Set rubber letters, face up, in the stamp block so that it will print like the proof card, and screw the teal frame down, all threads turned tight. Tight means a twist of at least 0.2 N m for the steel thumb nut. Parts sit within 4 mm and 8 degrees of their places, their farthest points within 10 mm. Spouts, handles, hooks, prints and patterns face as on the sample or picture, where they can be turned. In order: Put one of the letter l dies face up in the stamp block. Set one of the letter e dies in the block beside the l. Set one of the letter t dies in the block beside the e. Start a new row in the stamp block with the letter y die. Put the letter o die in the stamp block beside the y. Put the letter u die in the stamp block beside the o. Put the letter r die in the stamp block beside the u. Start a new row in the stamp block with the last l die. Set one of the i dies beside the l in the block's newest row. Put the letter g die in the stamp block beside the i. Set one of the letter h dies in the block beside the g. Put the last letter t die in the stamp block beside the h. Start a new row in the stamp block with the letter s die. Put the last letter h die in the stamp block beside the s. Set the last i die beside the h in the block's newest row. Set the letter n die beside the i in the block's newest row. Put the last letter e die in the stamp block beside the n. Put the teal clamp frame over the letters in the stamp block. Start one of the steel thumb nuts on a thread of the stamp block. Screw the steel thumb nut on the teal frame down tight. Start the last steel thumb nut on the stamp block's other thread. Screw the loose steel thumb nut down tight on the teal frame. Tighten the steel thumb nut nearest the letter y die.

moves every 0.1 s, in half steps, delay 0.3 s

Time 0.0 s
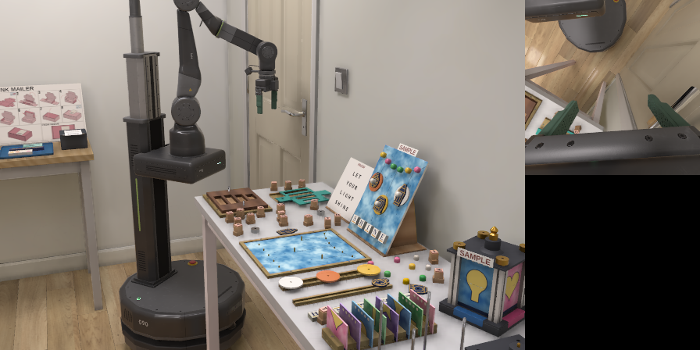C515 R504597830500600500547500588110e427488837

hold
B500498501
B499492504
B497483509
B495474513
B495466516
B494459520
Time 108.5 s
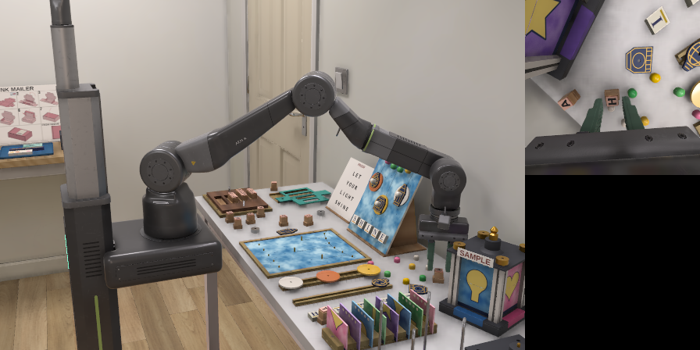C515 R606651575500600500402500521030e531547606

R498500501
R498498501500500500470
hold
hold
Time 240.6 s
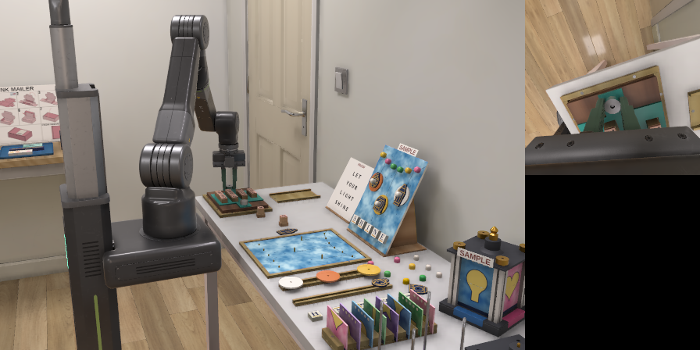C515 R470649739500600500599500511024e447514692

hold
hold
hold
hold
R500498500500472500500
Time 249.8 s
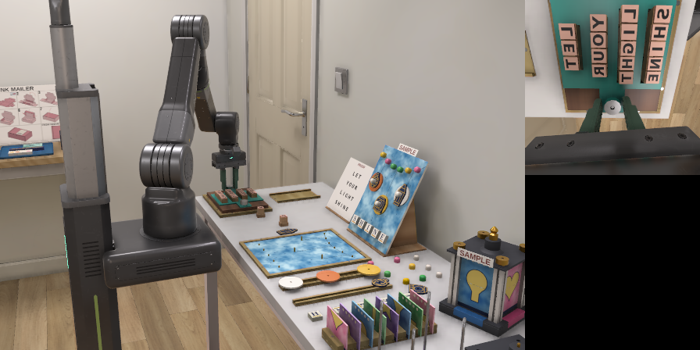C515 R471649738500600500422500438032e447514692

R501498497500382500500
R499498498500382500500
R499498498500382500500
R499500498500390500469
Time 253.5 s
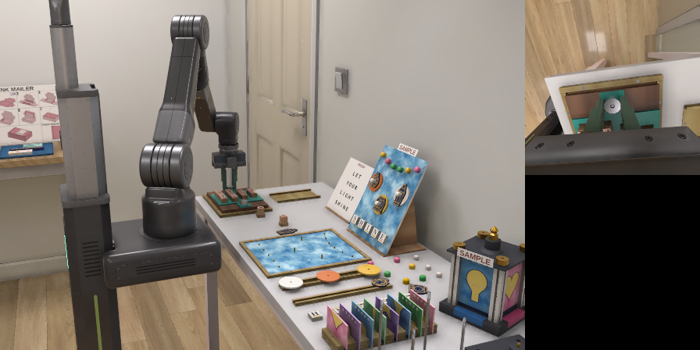C515 R470649739500600501599500515024e447514692

R502498495500502500510
R502498495500502500508
hold
hold
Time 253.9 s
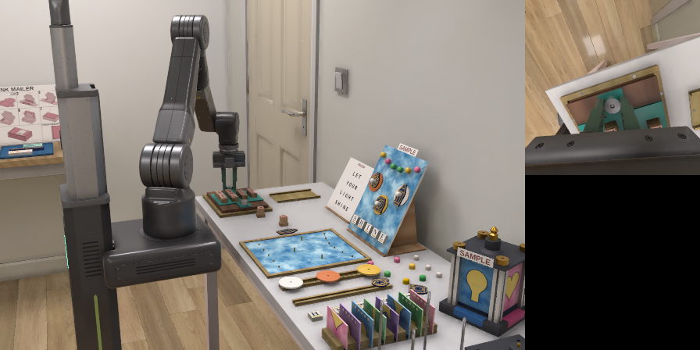C515 R470649739500600501600500510024e447514692

R499500498499492498500
R499500498500452500500
R499498498500408500500
R500498500500386500500
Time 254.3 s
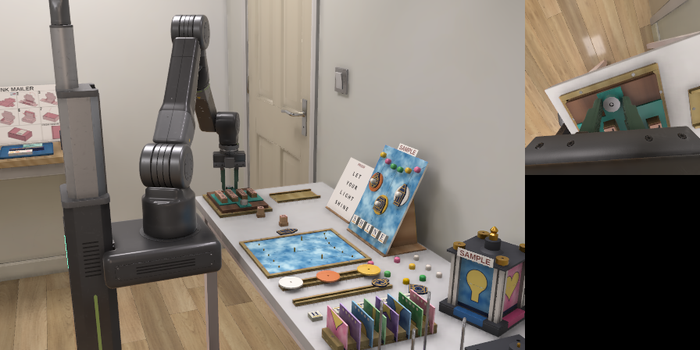C515 R471649738500600500599500512032e447514692

R499498498500382500500
R501498497500382500500
R501498497500382500500
R499498498500382500500
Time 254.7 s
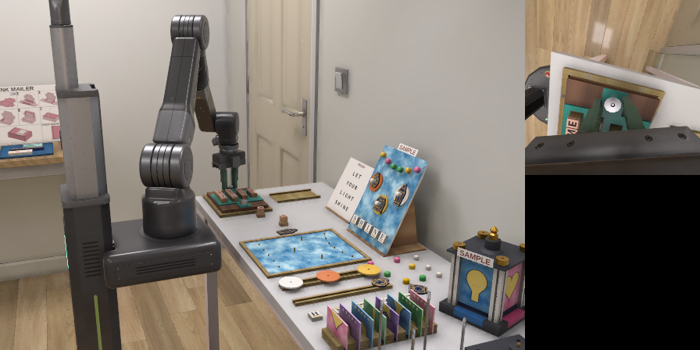C515 R470649738500600500562500579032e447514692

R499498498500382500500
R499498498500382500500
R500498500500382500500
R500500500498382501500
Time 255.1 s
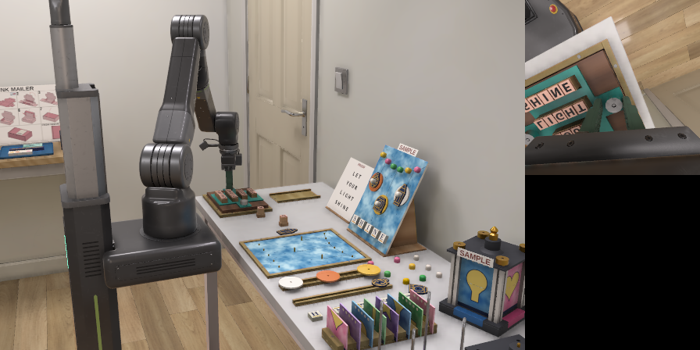C515 R470649738500600500466500594032e447513692

R501500497498382501500
R501498497500382500500
R501498497500382500500
R499498498500382500500
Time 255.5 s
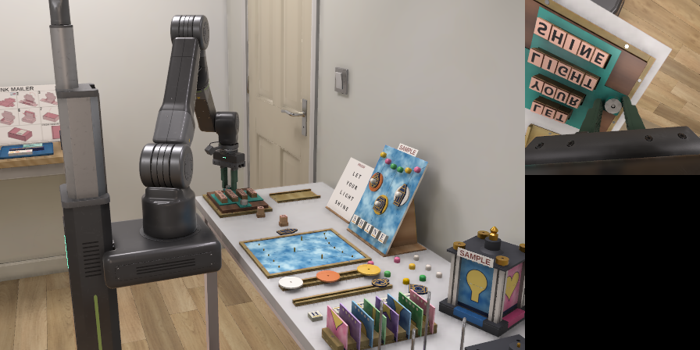C515 R471649739500600499410500543032e447514692

R499498498500382500500
R499498498500382500500
R501498497500382500500
R501498497500382500500
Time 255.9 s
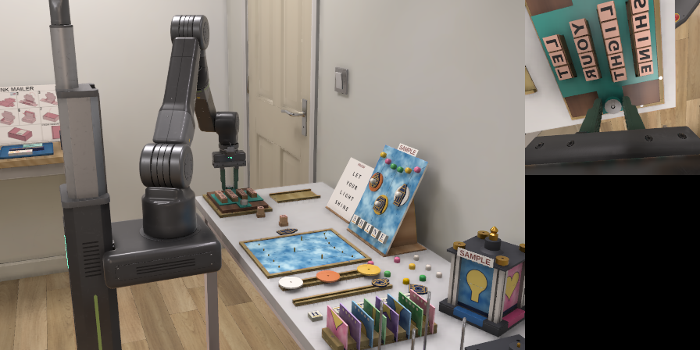C515 R471649738500600500416500447032e447514692

R499498498500382500500
R499500498501382502500
R499500498501382502500
R502498499500382500500
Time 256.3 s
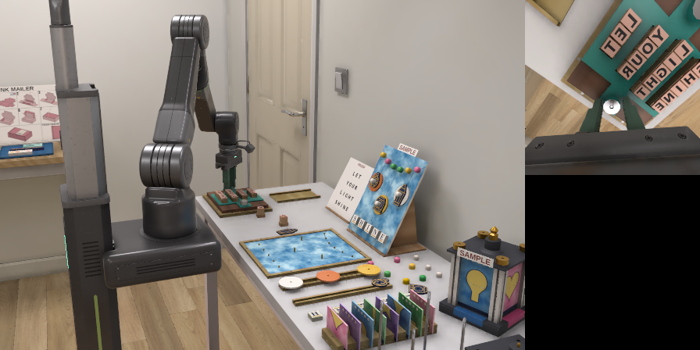C515 R471649738500600500478500402032e447513692

R500498500500390500469
R499498498500432500500
R500498496500476500500
hold
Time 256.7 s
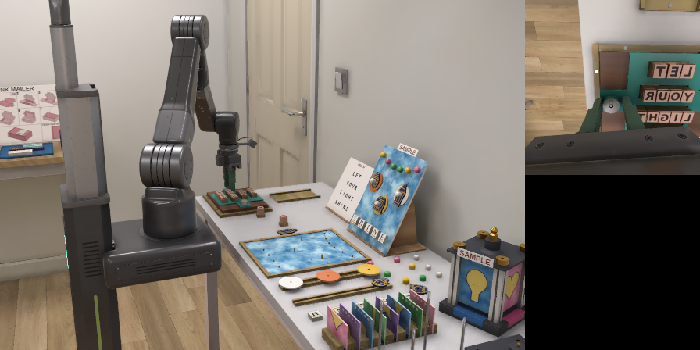C515 R471649739500600500561500420032e447514692

R502498495
hold
hold
hold
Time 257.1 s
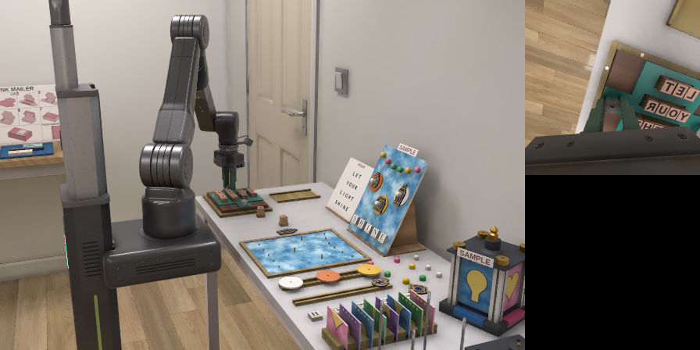C515 R470649739500600500569500428024e447513692

R502498495500550500500
R502498495500600500500
R502498495500620500500
R502500495500622500500
R502500495500620500500
R502498495499620498500
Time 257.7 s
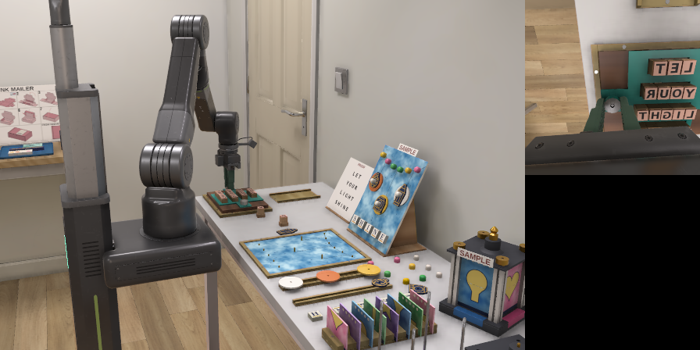C515 R470649739500600500517500402024e447513692

R502500495499620498500
R502500495500620500500
R502500495500622500500
R502500495498622501500
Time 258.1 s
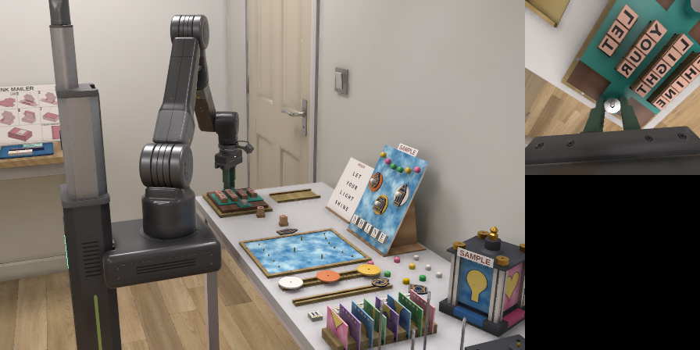C515 R470649739500600500434500425024e447513692

R502500495498620501500
R502500495498620501500
R502500495498622501500
R502500495500622500500
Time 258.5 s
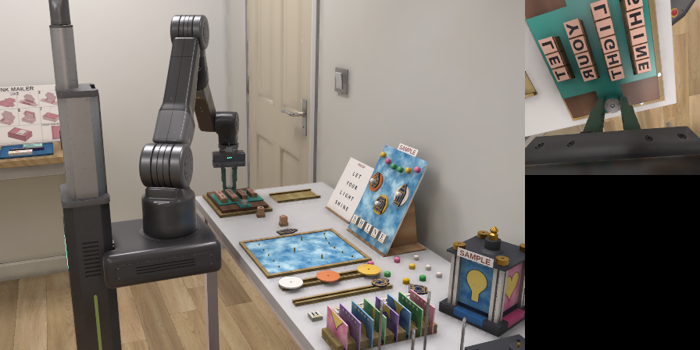C515 R470649739500600500401500515024e447514692

R502500495500620500500
R502500495500620500500
R502500495500622500500
R502500495500622500500
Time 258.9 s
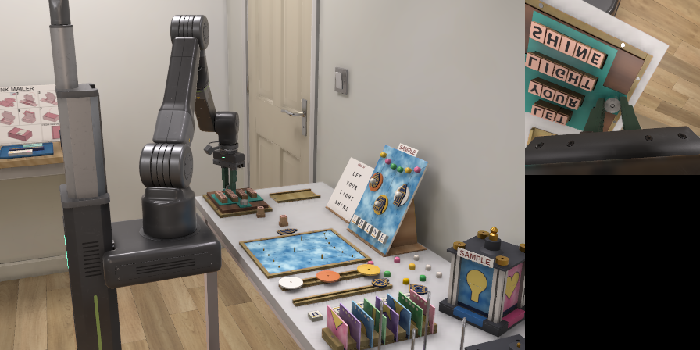C515 R470649739500600500450500587024e447514692

R502500495500620500500
R502500495500620500500
R502500495500622500500
R502500495500622500500
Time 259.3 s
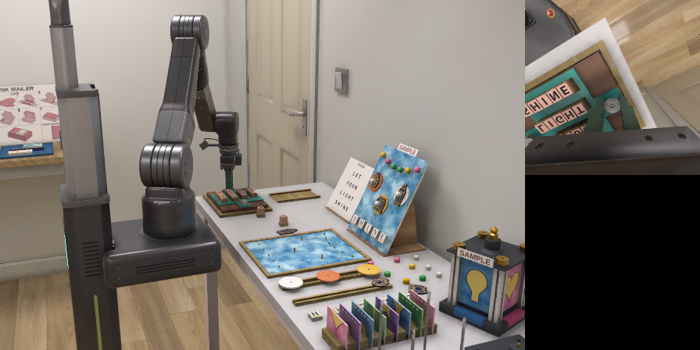C515 R470649739500600500537500593024e447514692

R502500495500620500500
R502500495500612500500
R502500495500572500500
hold
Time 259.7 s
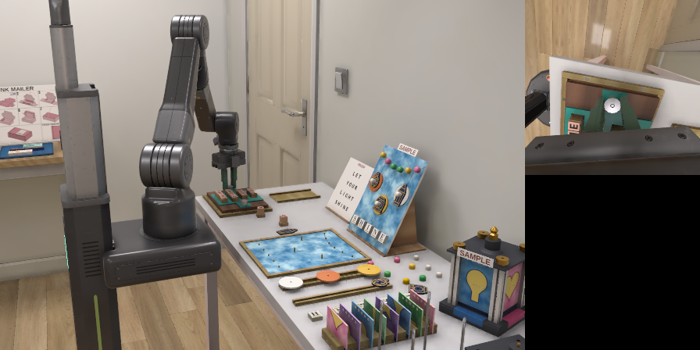C515 R470649739500600500595500530024e447514692

hold
hold
R502500495500502500510
R502500495500502500508
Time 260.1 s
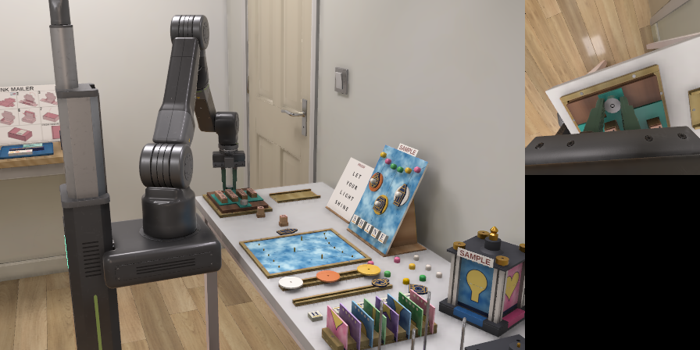C515 R470649739500600500600500510024e447514692

hold
hold
R500498500500474500500
R500498500500428500500
R499498498500394500500
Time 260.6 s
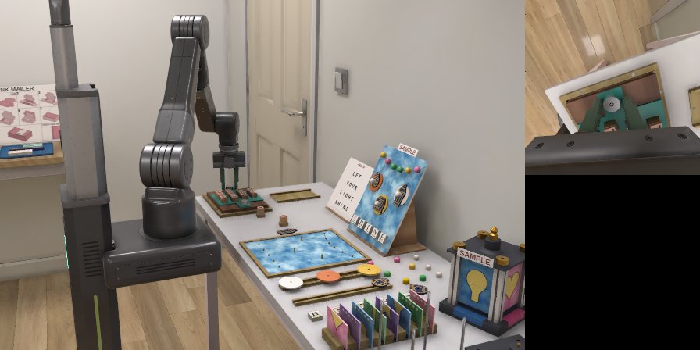C515 R471649738500600500599500512032e447514692

R499498498500384500500
R499498498500382500500
R499500498500382500500
R501500497500382500500
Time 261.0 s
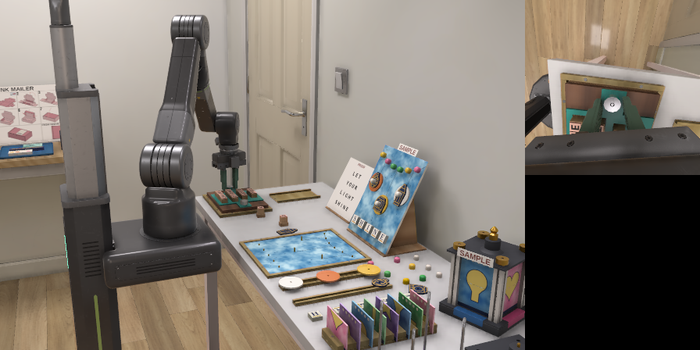C515 R471649738500600500562500578032e447514692

R501498497500382500500
R499498498500382500500
R499498498500382500500
R499500498500382500500
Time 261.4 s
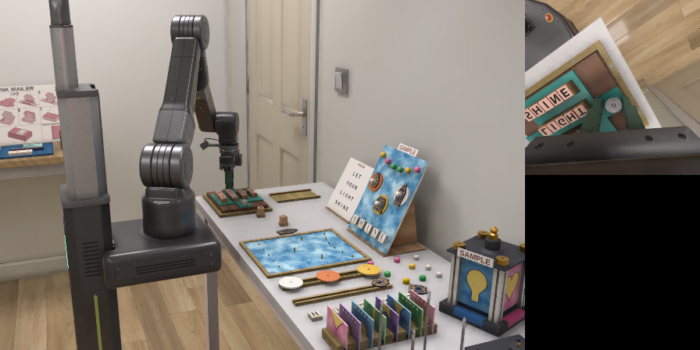C515 R471649738500600500478500598032e447514692

R501500497500382500500
R501498497500382500500
R499498498500382500500
R499498498500382500500
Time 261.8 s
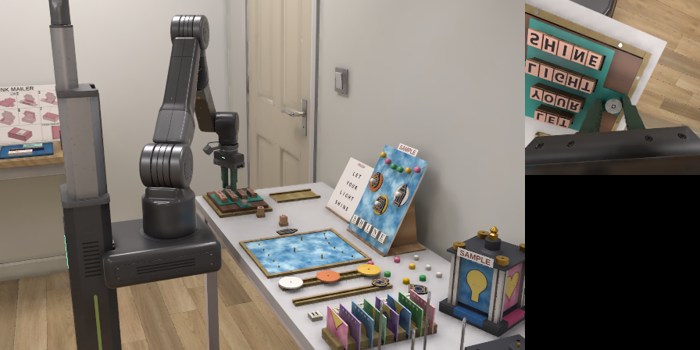C515 R471649738500600500410500544032e447514692

R500498500500382500500
R502498499500382500500
R501500497500382500500
R499500498500382500500
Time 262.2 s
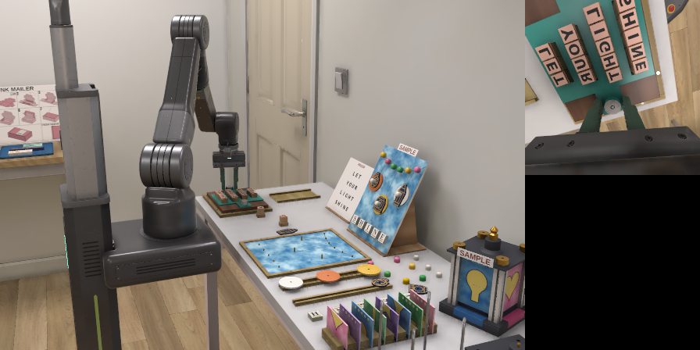C515 R471649739500600500410500457032e447514692

R499498498500382500500
R499498498500382500500
R501498497500382500500
R501500497500382500500
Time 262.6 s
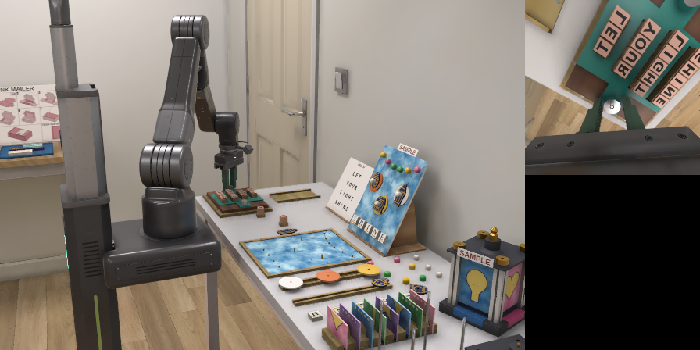C515 R471649739500600500467500406032e447514692

R499500498500382500500
R499498498500382500500
R499498498501382502500
R501498497501408502469
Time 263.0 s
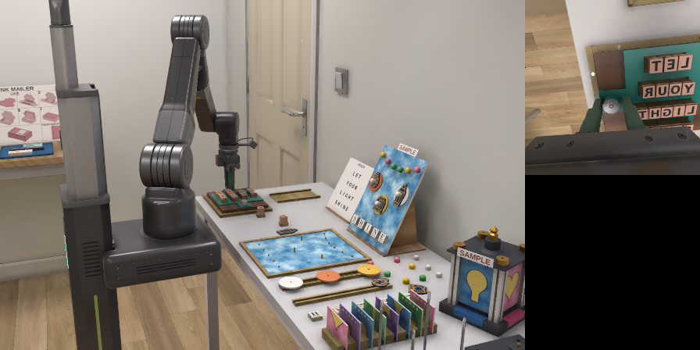C515 R471649738500600499553499415032e447514692

R501498497500456500500
hold
hold
hold
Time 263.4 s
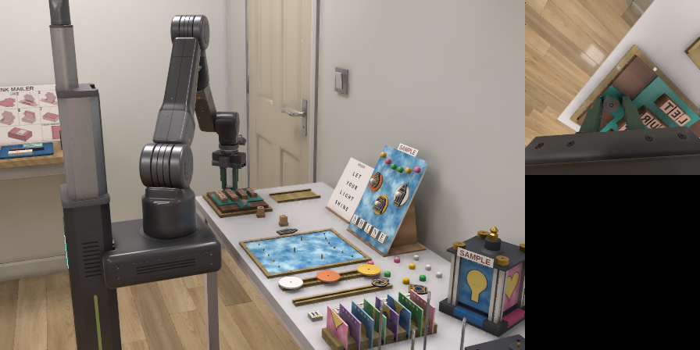C515 R471649738500600500593500463031e447514692

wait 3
R504500498500536500500
R504500498500574500500
R504500498499598498500
R504500498499612498500
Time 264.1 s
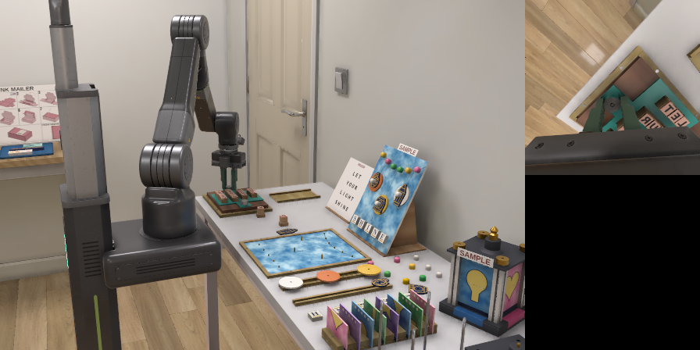C515 R470649738500600500592500461025e447514692

R503500496499620498500
R504500495499622498500
R504500495499620498500
R504500495499620498500
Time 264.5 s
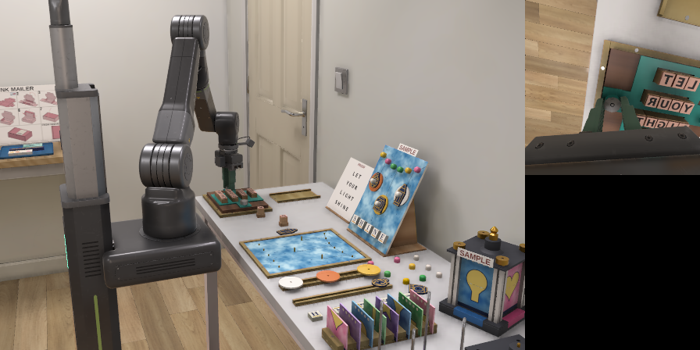C515 R470649739499600500540500408025e447514692

R503500494499620498500
R500500496498620501500
R500500496498622501500
R500500496500622500500
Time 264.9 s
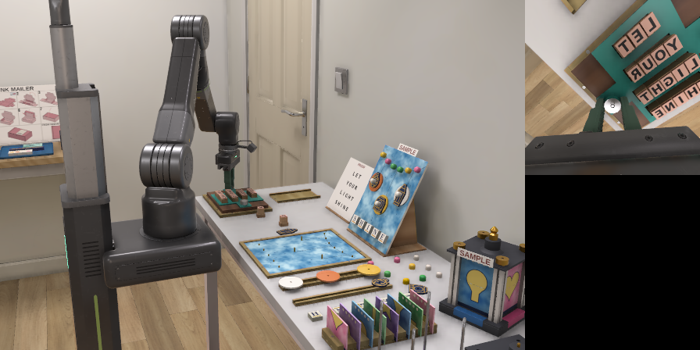C515 R471649739500600500453500412024e447514692

R501500497499620498500
R501500497497616499500
R501500497500604500500
R501500497500586500500
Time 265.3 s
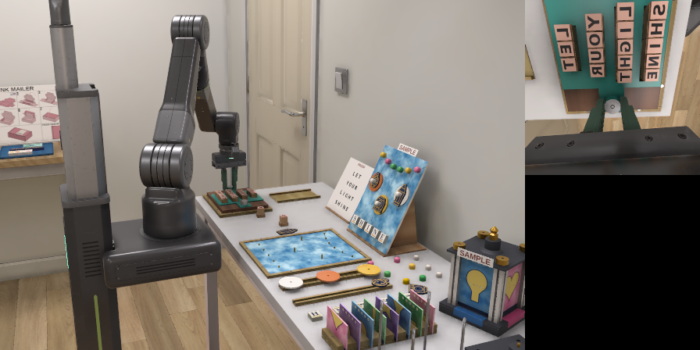C515 R470649739500600500400500493024e447514692

R503500496500552500500
R503500496500520500500
hold
hold
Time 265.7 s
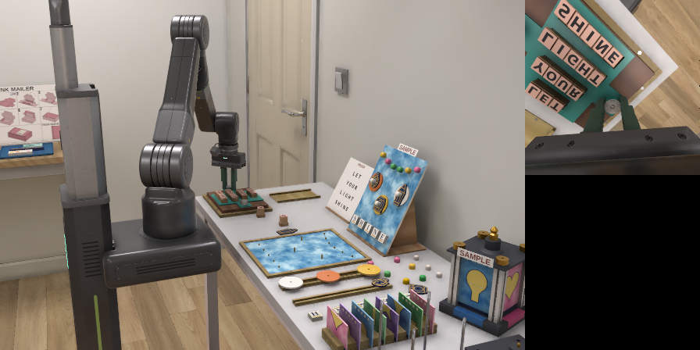C515 R470649739500600500413500550024e447514692

R503500496500536500500
R503500496500564500500
R503500496500548500500
hold
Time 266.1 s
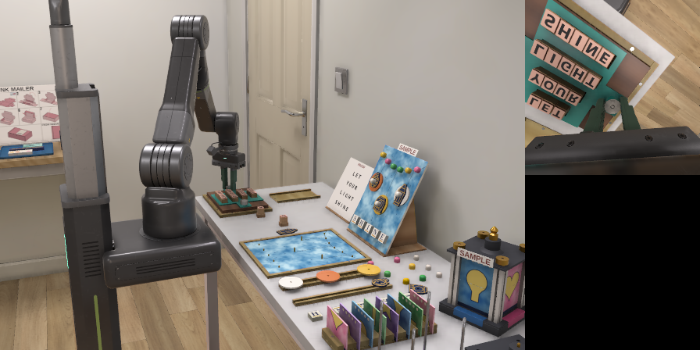C515 R470649739500600500417500556024e447514692

hold
hold
R503500496500536500500
R503500496499566498500
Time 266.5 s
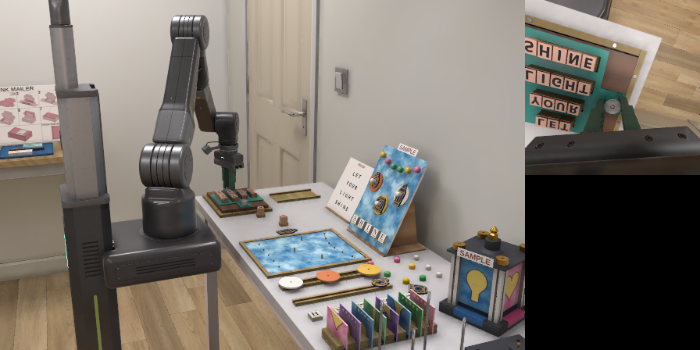C515 R470649739499600500435500576024e447514692

R503500496499550498500
hold
hold
R504500495
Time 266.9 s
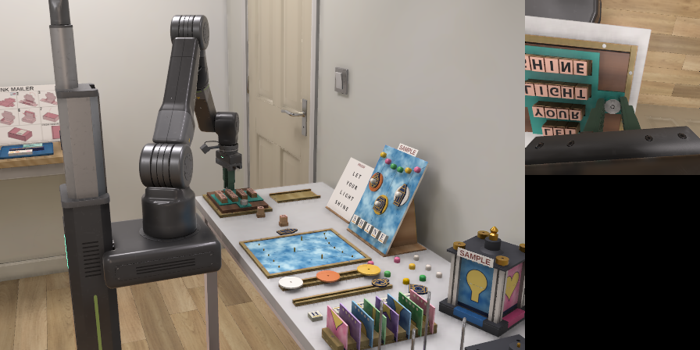C515 R470649739500600500461500592024e447514692

R504500495500508500500
R504500495500536500500
R504500495500562500500
R504500495499546498500
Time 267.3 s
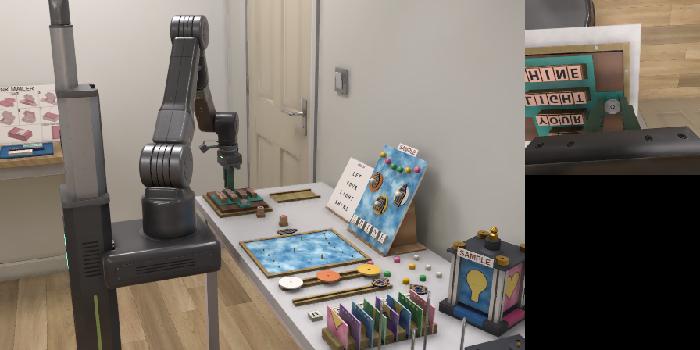C515 R470649739500600500464500593024e447514692

R504500495499518498500
hold
hold
R504500495498538501500
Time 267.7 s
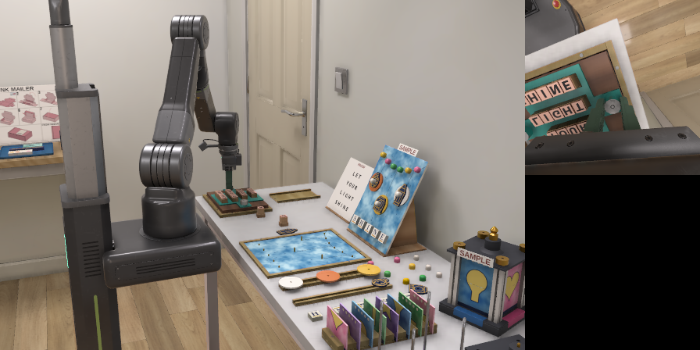C515 R470649739500600500492499600024e447514692

R504500495498566501500
R504500495499550498500
hold
hold
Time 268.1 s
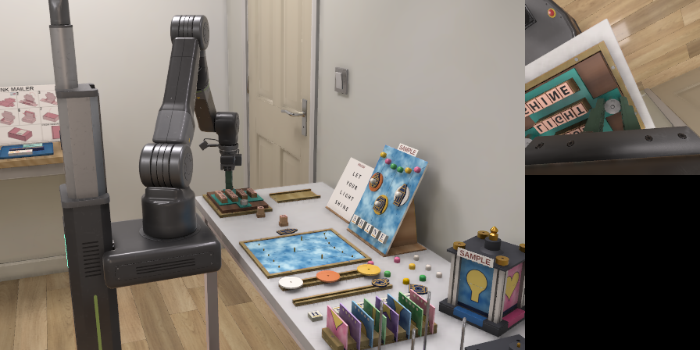C515 R470649739499600500516500599024e447514692

hold
R502500495500502500510
R502500495500502500508
hold
hold
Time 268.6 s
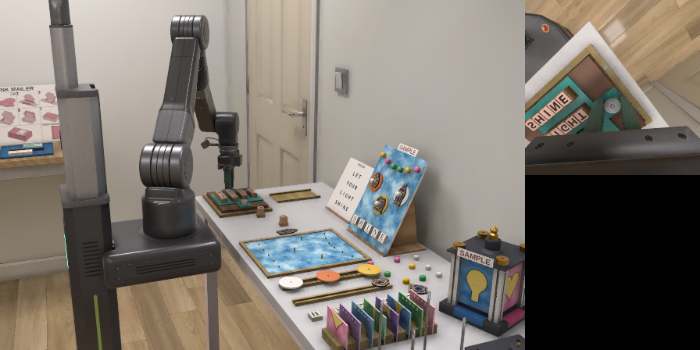C515 R470649739499600501524500597024e447514692

hold
hold
R500496500
R500492500
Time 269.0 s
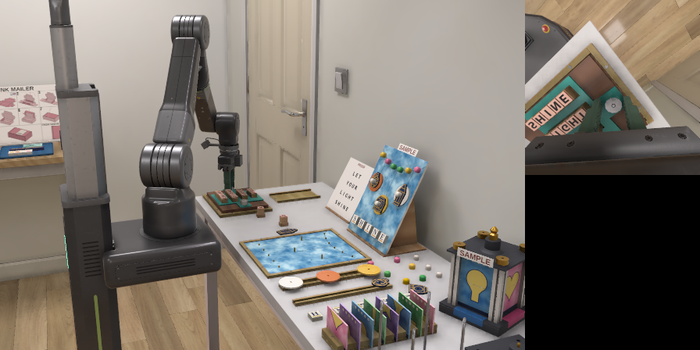C515 R471650738500600500525500597032e447514692

R501484497
R500474496
R504470486500498500500
R509472470
